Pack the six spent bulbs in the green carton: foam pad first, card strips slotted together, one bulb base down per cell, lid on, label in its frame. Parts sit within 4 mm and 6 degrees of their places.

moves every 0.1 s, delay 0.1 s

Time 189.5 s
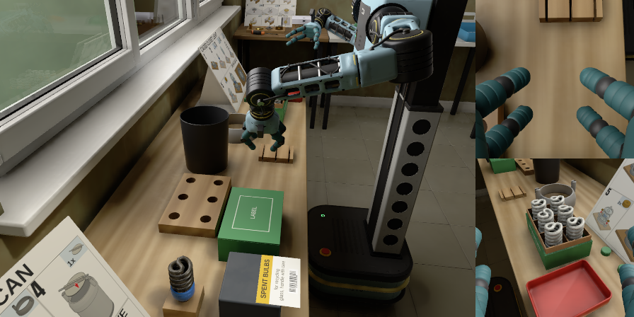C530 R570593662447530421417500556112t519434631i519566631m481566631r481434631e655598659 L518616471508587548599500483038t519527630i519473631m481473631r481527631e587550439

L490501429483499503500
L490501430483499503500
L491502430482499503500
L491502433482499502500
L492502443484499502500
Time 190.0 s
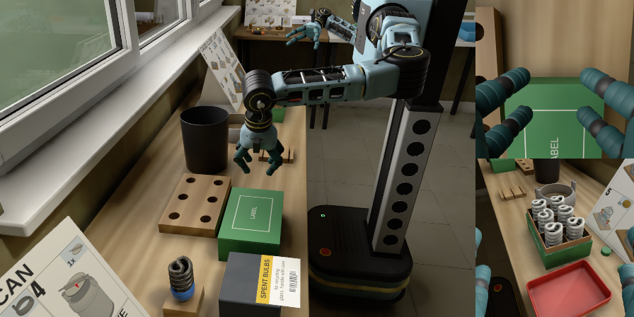C530 R570593662447531421417500556112t519434631i519566631m481566631r481434631e655598659 L513617439504597525599501484038t519527630i519473631m481473631r481527631e586560440

L494502457488499501500
L497501474492500501500
L499500487
L500500495497500500500
L501500498
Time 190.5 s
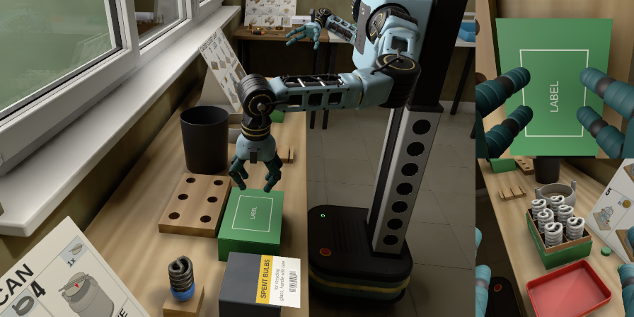C530 R570593662447531421417500556112t519434631i519566631m481566631r481434631e655598659 L511618428502599515599500484038t519527630i519473631m481473631r481527631e583563442

hold
hold
Lt500504501i500496501m500496501r500504501
Lt500521502i500479502m500479502r500521502
Lt500545496i500455496m500455496r500545496
Lt500555487i500441485m500442485r500558485
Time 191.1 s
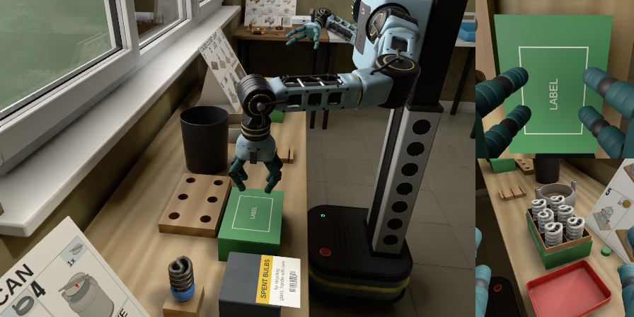C530 R570593662447531421417500556112t519434631i519566631m481566631r481434631e655598659 L511618427503599514599499485060t519539633i519463632m481463633r481537633e583563442

Lt500545482i500452482m500452481r500548481
Lt499527483i500470482m500469482r500530482
Lt499511491
hold
Lt500501499
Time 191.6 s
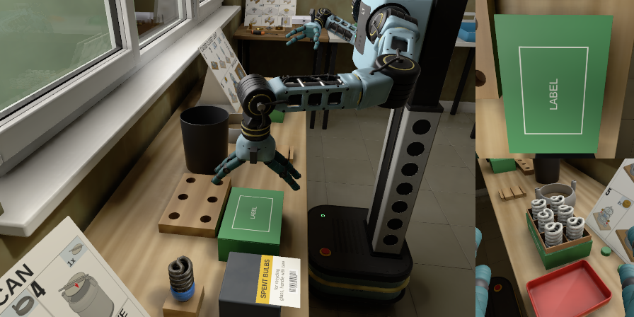C530 R570593662447531421417500556112t519434631i519566631m481566631r481434631e655598659 L511618427503599514599499485112t518593614i519408615m481408615r481591615e583563442

L500506498498500501500t500488508i500511507m500510507r500494504
L499518493495500501500m500512508
L499530488492500502500t500495504m500506504r500494504
L498540484489500502500t500497502i500503501m500505503r500494503
L498540485490500502500t500499500i500499499m500501501r500499501
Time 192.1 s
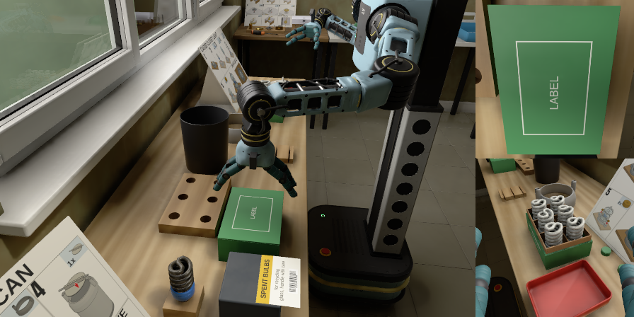C530 R570593662447531421417500556112t519434631i519566631m481566631r481434631e655598659 L510623425502600510599500485112t518584620i519416620m481415620r481586619e582565442

L499533490492500502500t500495503i500503503m500506505r500495504
L500525495t500501499i500502501m500502501r500497501
L501519498t500497502i500510505m500509504r500489505
L501514499t500499500i500499499m500499498r500501499
L500508500t500493504i500508504m500508504r500492504
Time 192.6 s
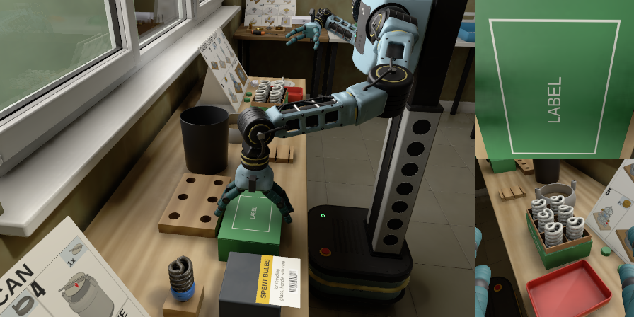C530 R570593662447531421417500556112t519434631i519566631m481566631r481434631e655598659 L510637421500600500599500485112t518582621i519421623m481421623r481578623e582570444

Lt500501499i500496498m500496498r500505498
Li500497498r500504498
Li500495497m500495497r500505497
hold
Li500499499m500499499r500501499
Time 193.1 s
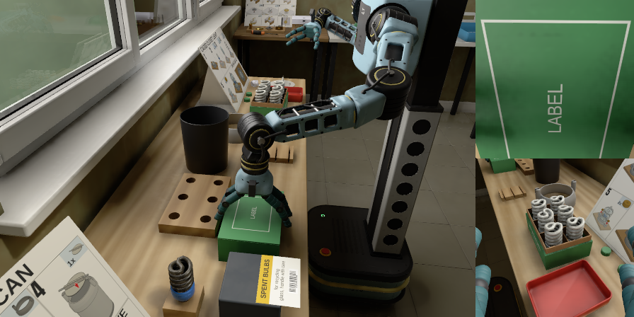C530 R570593662447531421417500556112t519434631i519566631m481566631r481434631e655598659 L510638421500600500599500485112t518582621i519418621m481418621r481582621e582571444

hold
L501499501
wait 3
Lt500495504i500505504m500505504r500495504
hold
Li500504503r500496503
Lt500498501i500507504m500507504r500493504
Lt500496501i500505502m500504502r500495502
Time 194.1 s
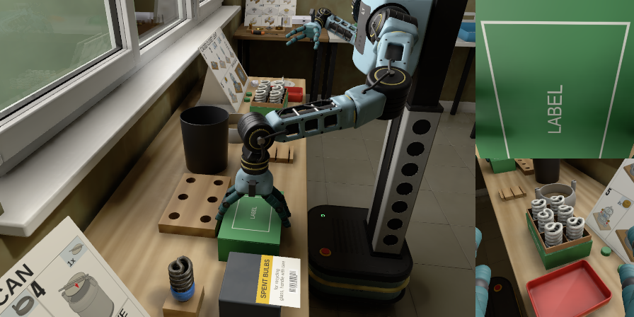C530 R570593662447531421417500556112t519434631i519566631m481566631r481434631e655598659 L510638421500600500599500485112t518578624i519422624m481422625r481578624e582571444

Lt500493503i500509504m500509504r500491504
Li500509504m500509504r500490504
Lt500494503m500509504
Lt500494503
Li500509504r500492504
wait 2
L501497501
L501494501
L501489500
L501484500
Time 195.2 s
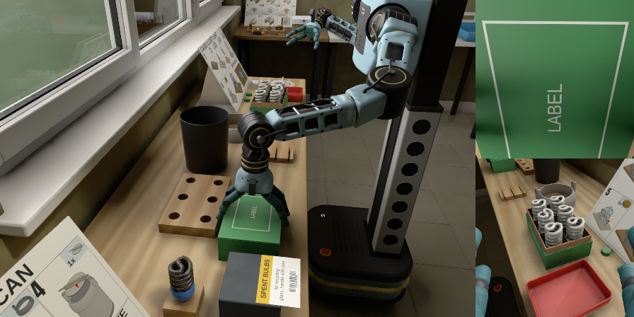C530 R570593662447531421417500556112t519434631i519566631m481566631r481434631e655598659 L510637421500600500599500485112t518576625i519424625m481424625r481576625e582570444

L501482500
L501483501
hold
L501493500
hold
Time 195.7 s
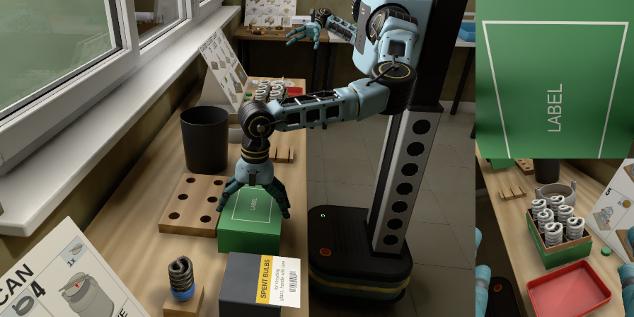C530 R570593662447531421417500556112t519434631i519566631m481566631r481434631e655598659 L510632421500600500599500485112t518576625i519424625m481424625r481576625e583567443

hold
hold
L502489505
L503480513
L506477530
L510480548
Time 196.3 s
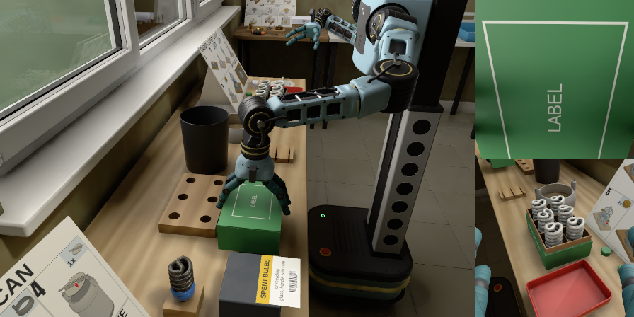C530 R570593662447531421417500556112t519434631i519566631m481566631r481434631e655598659 L510629423500600500599500485112t518576625i519424625m481424625r481576625e584565442

Re501500500 L513485562501501500500e509442493
L516488569
L518489570502501499500
L519489569
L518489569
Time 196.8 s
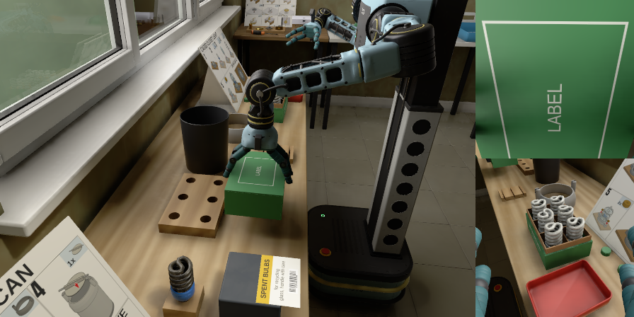C530 R570593662447531421417500556112t519434631i519566631m481566631r481434631e655598659 L514622448499600499599501484112t518576625i519424625m481424625r481576625e587543440

L517488568
L516489569502501499500
L516489568e496559500
L516488567e492577506
L515487567e483577515
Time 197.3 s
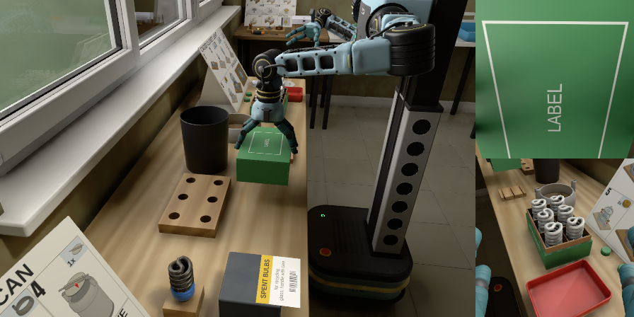C530 R570593662447531421417500556112t519434631i519566631m481566631r481434631e655598659 L521618474500600500599500483112t518576625i519424625m481424625r481576625e587549439

L514487568500501501500
L514487570e467553528
L514487570e462534528
L515487569e458519530
L517487568e456508530
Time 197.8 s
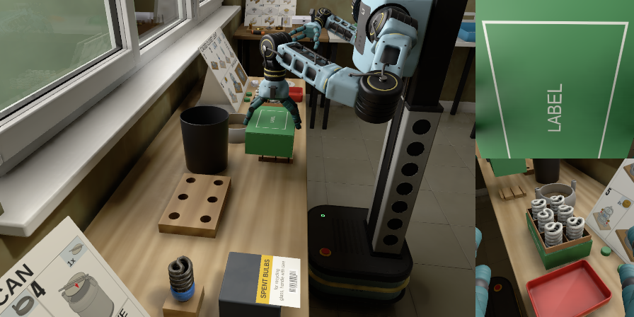C530 R570593662447531421417500556112t519434631i519566631m481566631r481434631e655598659 L526613502500600500598500483112t518576625i519424625m481424625r481576625e577575447

L517487567501501500500e454502534
L518487567e453496537
L518487566e453490541
L519487566501501500500e454483545
L519487566e456477549
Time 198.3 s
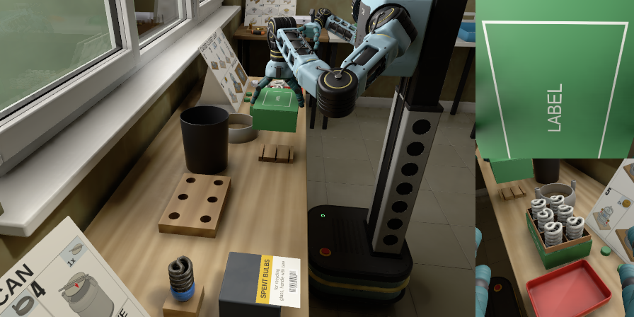C530 R570593662447531421417500556112t519434631i519566631m481566631r481434631e655598659 L533607533499600499598501482112t518576625i519424625m481424625r481576625e554575466

L518487566501501499500e459472551
L518487566501501499500e463466555
L516488567e468461557
L513490567e475464560
L507493568
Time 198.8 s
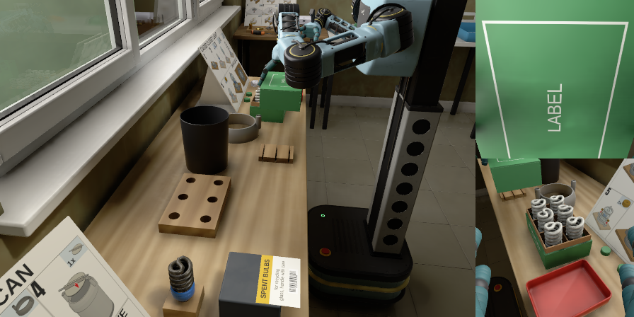C530 R570593662447531421417500556112t519434631i519566631m481566631r481434631e655599659 L540603561500600499598500480112t518576625i519424625m481424625r481576625e538562489

L502496568502501500500
L495500568
L490504568502501500500
L485507567
L483508563
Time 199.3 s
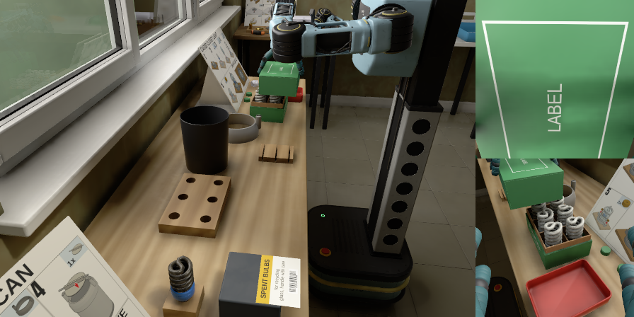C530 R570593663447531421417500556112t519434631i519566631m481566631r481434631e655599659 L539602586500600498598500479112t518576625i519424625m481424625r481576625e536558511

L485508553
L488506540
L493503524
hold
hold
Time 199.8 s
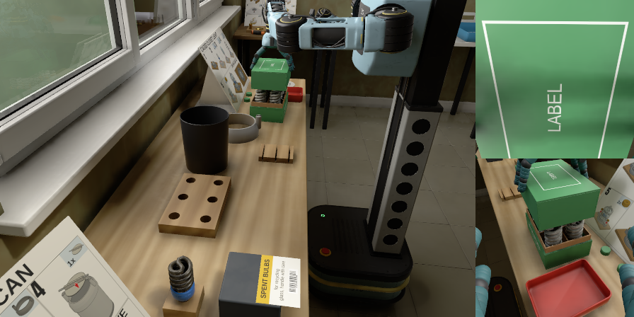C530 R570593663447530421417500556112t519434631i519566631m481566631r481434631e655599659 L533605607500600498598499479112t518576625i519424625m481424625r481576625e541557532

hold
hold
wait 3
L500500498
hold
hold
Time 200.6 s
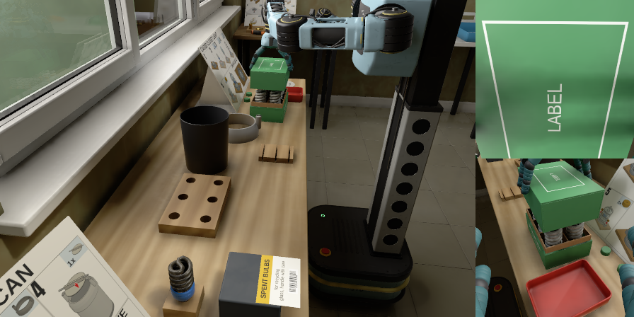C530 R570593663447530421417500556112t519434631i519566631m481566631r481434631e655599659 L533605608500600500598500479112t518576625i519424625m481424625r481576625e541558532

Lt500493503m500507503r500493503
hold
hold
L502507499500501500500
L502515499
L503521500499501502500e502506502
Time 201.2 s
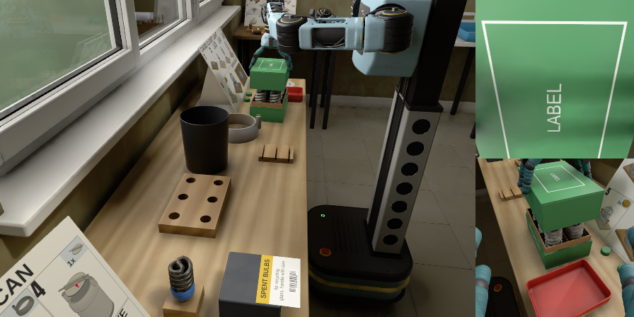C530 R570593663447530421417500556112t519434631i519566631m481566631r481434631e655599659 L533605608500600500598500479112t518575625i519424625m481423625r481576625e541558532

L504522501499500503500e503506505
L506519502498500504500e504505506
L507515502498500505500e504504506
L506509501e502501504
hold
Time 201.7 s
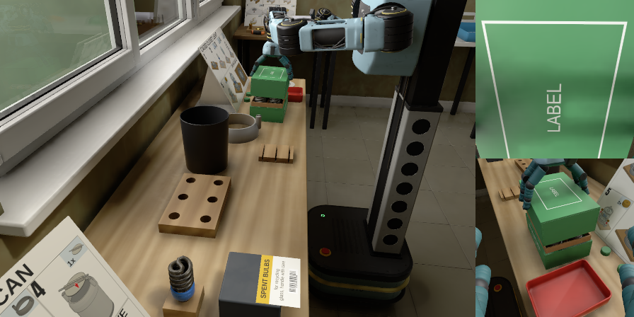C530 R570593663447530421417500556112t519434631i519566631m481566631r481434631e655598659 L534614609496600498598503478112t518575625i519424625m481423625r481576625e542560533

hold
hold
hold
L501501499t500495503m500508504r500494503
L501503499
L501505499
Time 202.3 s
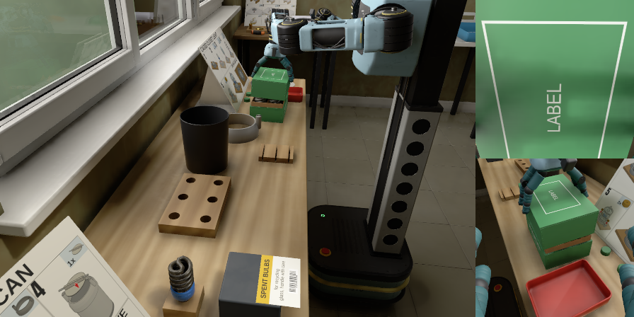C530 R570593663447530421417500556112t519434631i519566631m481566631r481434631e655599659 L535615609494600497597505478112t518575625i519424625m481423625r481576625e542560534

L500506499
L500505498
L498503497
L497501496
L496501496
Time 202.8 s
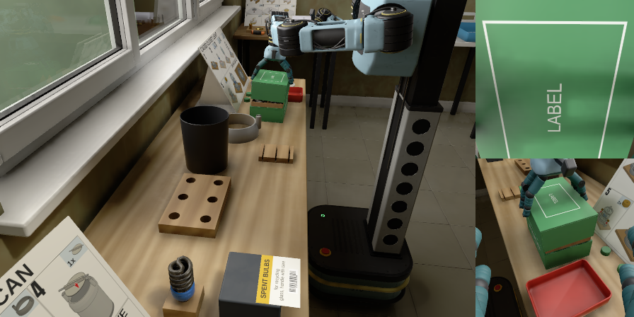C530 R570593663447530421417500556112t519434631i519566631m481566631r481434631e655599659 L535617609494600497597505478112t518576625i519424625m481424625r481576625e542561534

L496501496501500499500
L496502496501500497500
L497503497502500496500
L497504497502500496500
L498505497502500497500
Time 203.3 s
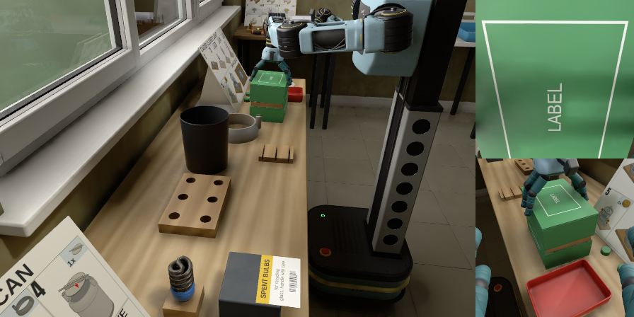C530 R570593663447530421417500556112t519434631i519566631m481566631r481434631e655599659 L533618608497600498598503478112t518576625i519424625m481424625r481576625e542562532

L500506498501500498500
L502506500
L502506500
L502506500
L502507499
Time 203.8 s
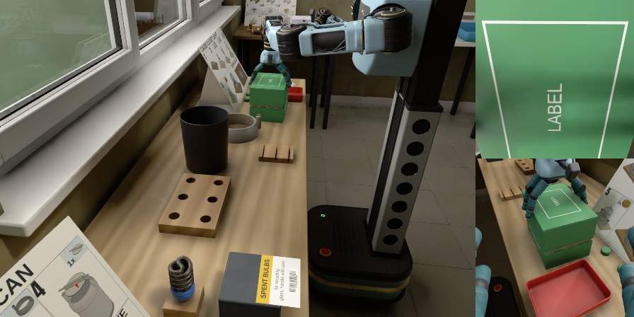C530 R570593663447530421417500556112t519434631i519566631m481566631r481434631e655599659 L533621608500600500598500478112t518576625i519424625m481424625r481576625e542564532

L502506499
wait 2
L501501499t500495503i500508504m500507503r500495503
Lt500498501i500503502m500503501r500498501
Lt500501500i500499500m500499500r500501500
Lt500502498i500497498m500497498r500502498
Lt500504497i500496497m500495497r500505497
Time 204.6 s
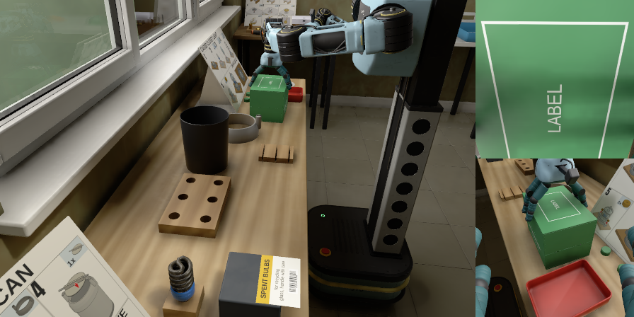C530 R570593662447530421417500556112t519434631i519566631m481566631r481434631e655599659 L533623608500600500598500478112t518577625i519423624m481423624r481577624e542565532

Lt500506495i500494496m500495496r500506496
Lt500505497m500496497r500504497
Li500498498
hold
hold
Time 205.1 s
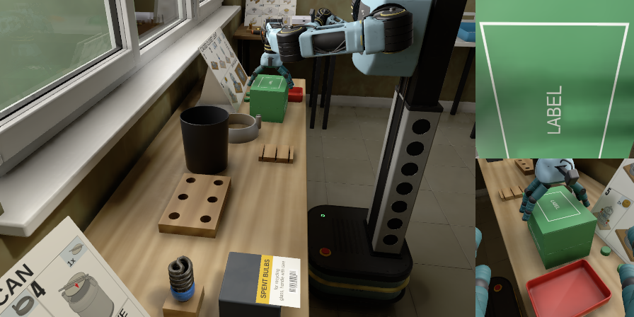C530 R570593663447530421417500556112t519434631i519566631m481566631r481434631e655599659 L533623608500600500598500478112t518584620i519419621m481418621r481582621e542565532

Li500499500
L500498499
L500496499
L501489499
L501481499
L501475499
L501472499
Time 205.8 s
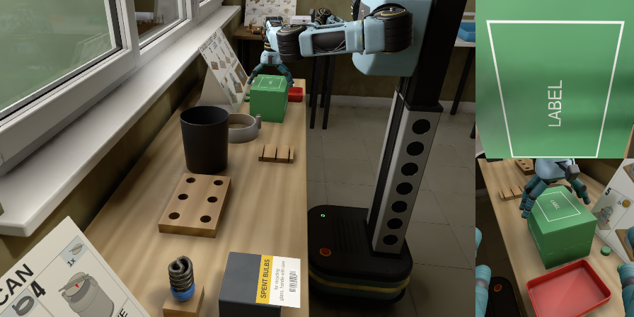C530 R570593663447530421417500556112t519434631i519566631m481566631r481434631e655599659 L533621608500600500598500478112t518584620i519417621m481418621r481582621e542564532

L501478499
L501487499
hold
hold
hold
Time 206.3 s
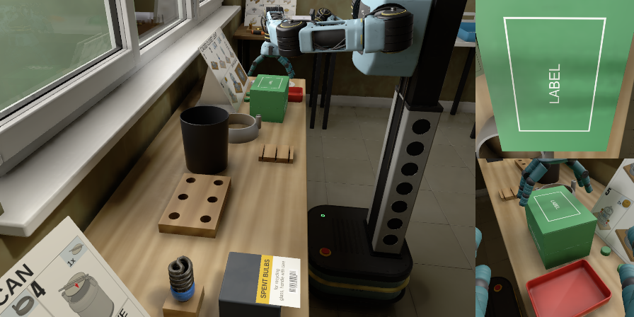C530 R570593663447530421417500556112t519434631i519566631m481566631r481434631e655599659 L533613608500600500598500478112t518584620i519417621m481418621r481582621e541561532

R491498493502499499500t500503500i500497500m500497500r500503500 L501496489501499504500t500497501i500502501m500504503r500496503
R479497487503497499500t500505500i500495500m500495500r500505500 L502493479502499508500t500489508i500511507m500513509r500487509
R465495478505495498500t500505500 L502489466503499514500t500488507e487492463
R454494472507494497500t500505500i500496500m500496500r500504500 L503486456503498518500t500487508i500510506m500513508r500488508e487489455
R447494469508494496500t500505500i500496500m500496500r500504500 L503484449504498520500t500486505i500513506m500514504r500487504e488485449
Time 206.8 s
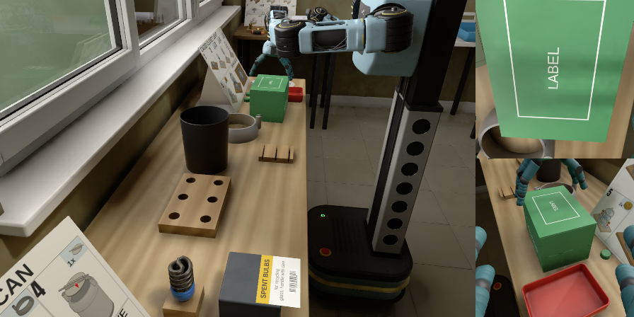C530 R564592659450533420415500553107t519439631i519562631m481562631r481438631e652598663 L533611603492600502597508479112t518575626i519423625m481426627r481574627e539560525

R445493468508495496500t500505500i500496500m500496500r500504500 L504483447504498521500t500489503i500513504m500514502r500486502
R444493467507495497500t500504500i500496500m500496500r500504500 L504485447503498522500t500491502m500511501r500487501
R444492467507495497500t500504500i500496500m500496500r500504500 L502489448503498522500t500487500i500512501m500512500r500488500
R443493467508495497500t500504500i500496500m500496500r500504500 L500498453503498522500t500488500i500514501m500512500r500489500
R444493468509495497500t500504500i500496500m500496500r500504500 L497508458503498522500t500489500i500513501m500512500r500489500
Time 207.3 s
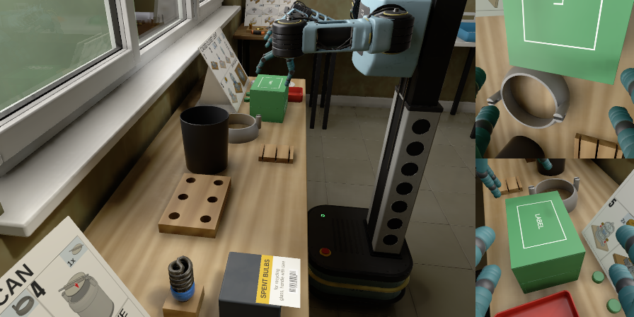C530 R541590646460544419410500544094t519446631i519556631m481556631r481444631e635591678 L533605582462592507591539483103t518558631i519439631m481444631r481555631e536555504

R444494470509495497500t500504500i500496500m500496500r500504500e433478511 L494518465504497522500t500488500i500513500m500512500r500489500
R446493472509494497500t500504500i500496500m500496500r500504500e428490497 L492526469504497522500t500488500i500512500m500512500r500489500
R453493474507496497500t500504500i500496500m500496500r500504500 L492532473504498522500t500488500i500511500m500512500r500489500
R462494478506497498500t500504500i500496500m500496500r500504500 L492534476504498521500t500488500i500512500m500512500r500489500
R477496485t500504500i500496500m500496500r500504500 L494529480503499518500t500488500i500512500m500512500r500489500
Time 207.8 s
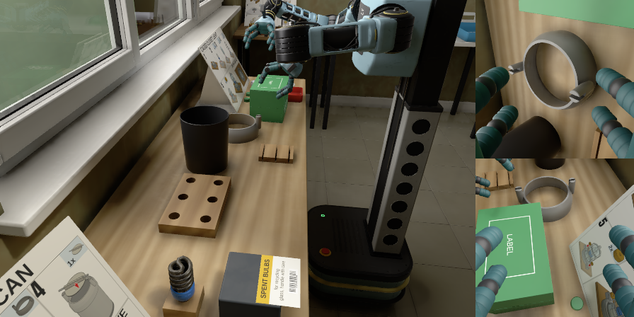C530 R519588634471555422406501535083t519452631i519551631m481551631r481449631e607583682 L529612568435575510574566489065t518539631i519458631m481461631r481540631e537557493

R489497492t500504500i500496500m500496500r500504500 L496521485502499513500t500488500i500512500m500512500r500488500
Rt500504500i500496500m500496500r500504500 L499512491501500508500t500488500i500512500m500512500r500488500
Rt500505500i500496500m500496500r500504500 L500506495t500489500i500512500m500512500r500487500
Rt500505500i500496500m500496500r500504500 Lt500494500i500512500m500506500r500494500
Rt500505500i500496500m500496500r500504500 Lt500496500i500506500m500505500r500494500
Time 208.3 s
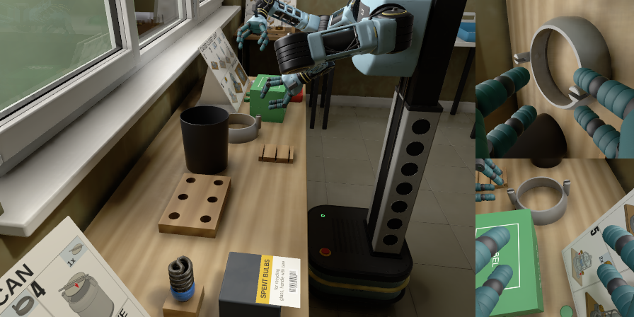C530 R513587630472558423406500534071t519458631i519545631m481545631r481455631e600583679 L527620562422562511561579492030t518521631i519474631m481478631r481523632e538562492

Rt500505500i500496500m500496500r500504500 Lt500499500m500501500r500498500
Rt500505500i500496500m500496500r500504500 Lt500495499i500505498m500507498r500493498
Rt500505500i500496500m500496500r500504500 Lt500499500i500503500m500501500r500498500
Rt500505500i500495500m500495500r500505500 Li500502500r500499500
Rt500505500r500505500 Lt500502500 B499503500
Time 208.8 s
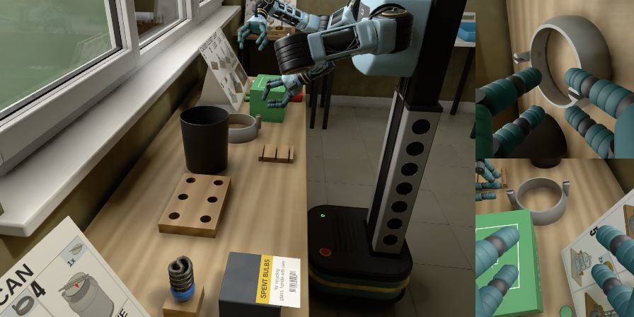C530 R513587630472558423406500534058t519465631i519540631m481540631r481460631e600583679 L527621562422562511561579492016t518515631i519483631m481485631r481516631e538562491

Rt500505500i500495500m500495500r500505500 B498508500
R501499497t500505500i500495500m500495500r500505500 B497514500
Rt500505500i500495500m500495500r500505500 B495519500
Rt500505500i500495500m500495500r500505500 B493525500
Rt500506500i500495500m500495500r500505500 B492530500
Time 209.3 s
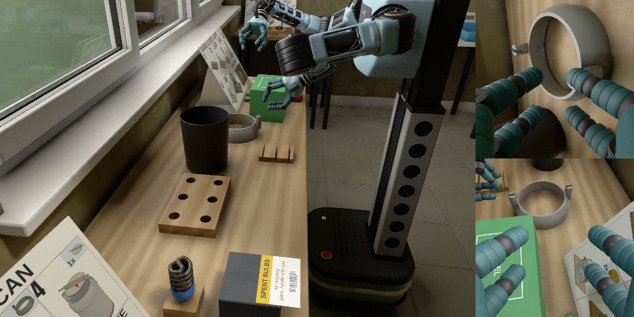C530 R513588623472558423406500534043t519473631i519533631m481533631r481467631e601583671 L528621555422562511561579492018t518517631i519483631m481483631r481517631e539562483

Rt500506500i500495500m500494500r500505500 B491535500
Rt500506500i500495500m500494500r500505500 B490540500
Rt500506500i500494500m500494500r500506500 B489545500
Rt500506500i500494500m500494500r500506500 B487549500
Rt500506500i500494500m500494500r500506500 B486553499
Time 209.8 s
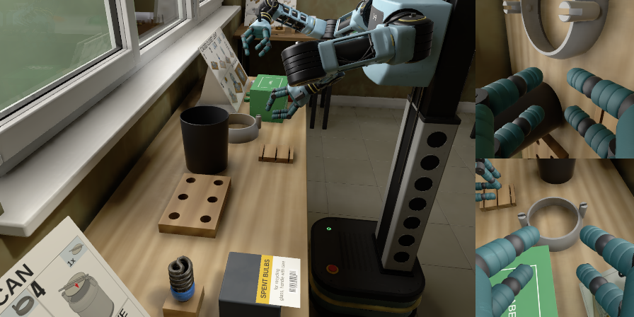C530 R516588601472557423406500534027t519482631i519526631m481525631r481474631e603583647 L530621533422562511561579492018t518517631i519483631m481483631r481517631e541562459

Rt500506500i500494500m500494500r500506500 B485556499
Rt500506500i500494500m500494500r500506500 B485560500
Rt500506500i500494500m500494500r500506500 B484563500
Rt500506500i500494500m500494500r500506500 B483565500
Rt500505500i500494500m500494500r500506500 B482567500
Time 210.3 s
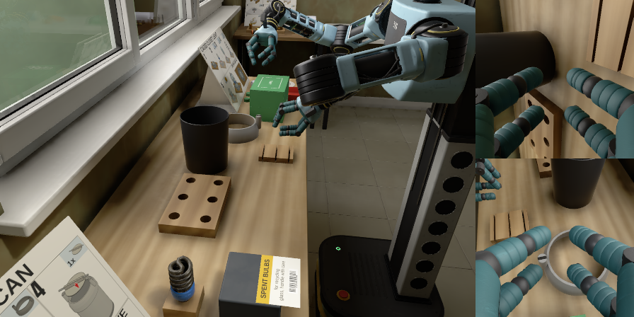C530 R519588572472557423406500535012t519491631i519518631m481518631r481482631e606583621 L533621504422562511561579491018t518517631i519483631m481483631r481517631e544562433

Ri500494500m500494500r500506500 B482569500
Ri500494500m500494500r500506500 B482570500
Ri500494500m500494500r500506500 B482571500
Ri500494500m500494500r500506500 B482571500
Ri500494500m500495500r500506500 B482571500
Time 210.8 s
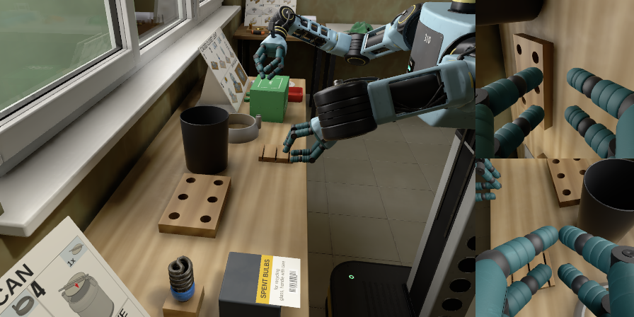C530 R523587533472558423406500535000t519495631i519510632m481509632r481490631e610583582 L537621465422562511561579492018t518517631i519483631m481483631r481517631e548562394

Rt500508496i500487494m500488494r500512494 B482570500
Rt500510495i500485493m500486493r500514493 B482569499
Rt500504498i500495497m500495497r500504497 B482568499
B483566500
Rm500496498 B484563500
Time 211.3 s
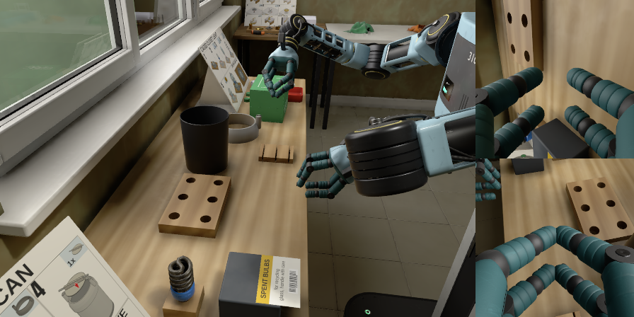C530 R527587490472558423406500535000t519496631i519508632m481506631r481494631e615583535 L541621422422562511561579491018t518517631i519483631m481483631r481517631e552562348

Rt500503498i500495497m500496498 B484560500
Rr500504498 B485557500
B486554500
Rt500502499i500495498 B487550500
B488546500
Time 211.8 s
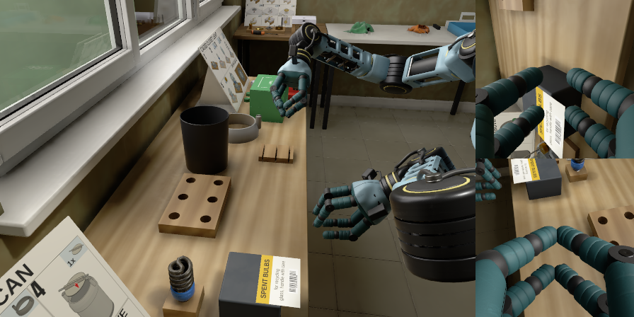C530 R530587460472558423406500535000t519495631i519508631m481506631r481493631e617583509 L544621392422562511561579492018t518517631i519483631m481483631r481517631e555562322

Ri500496498 B490541500
Rm500497498 B491536500
B492531500
B493525500
B495520500
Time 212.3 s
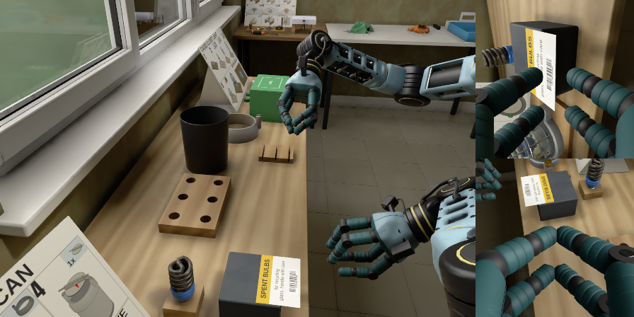C530 R532587438472558423406500535000t519495631i519508631m481506631r481493631e619583487 L546621370422562511561579492018t518517631i519483631m481483631r481517631e557562299

B496515500
Rt500502499 B498509499
hold
hold
hold
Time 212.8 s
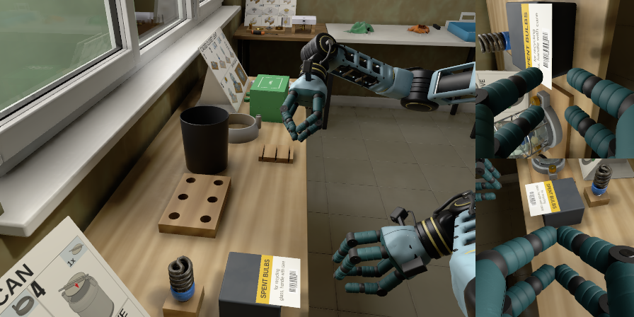C530 R533587431471558424406500535000t519495631i519508631m481506630r481493630e620583480 L547621363422562511561579492018t518517631i519483631m481483631r481517631e557562292

hold
hold
hold
Rr500503498
hold
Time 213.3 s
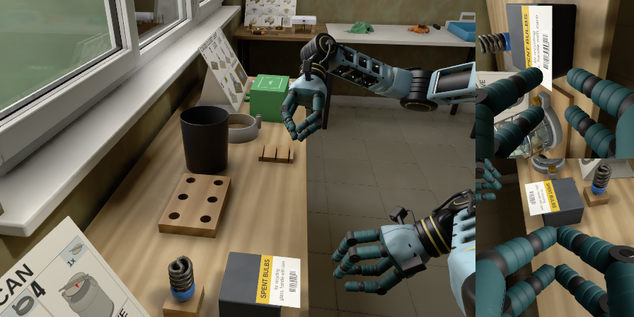C530 R533587431471558423406500535000t519495631i519508631m481506630r481493630e620583480 L547621363422562511561579491018t518517631i519483631m481483631r481517631e557562293

hold
Rr500503499 L494506499500500502500
Ri500497498 L486514499501501505500
Rt500501499 L477523499501501508500
L471527499502501510500
L472525499502501509500e501508503
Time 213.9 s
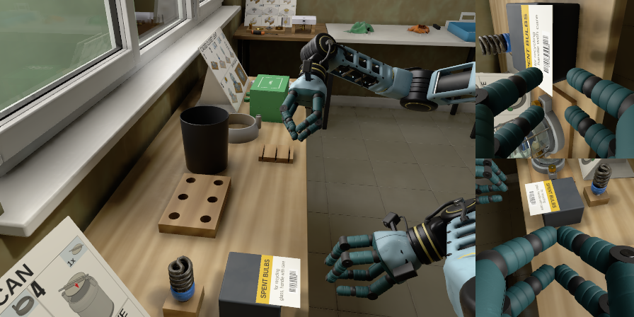C530 R533587431471558423406500535000t519495630i519508630m481506630r481493630e620583480 L543624363419558512558581491018t518517631i519483631m481483631r481517631e558564293

L475520500501501507500
L479513500501501505500
L482508501
L484504501
L485502501
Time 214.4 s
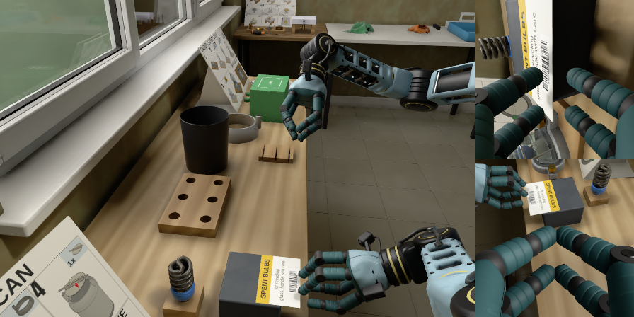C530 R533587431471558423406500535000t519495630i519508630m481506630r481493630e620583480 L532632364414550513549587492018t518517631i519483631m481483631r481517631e558567294

L490501501
Ri500496499
hold
hold
Rt500502500 Lt500495500i500505500m500505500r500495500
hold
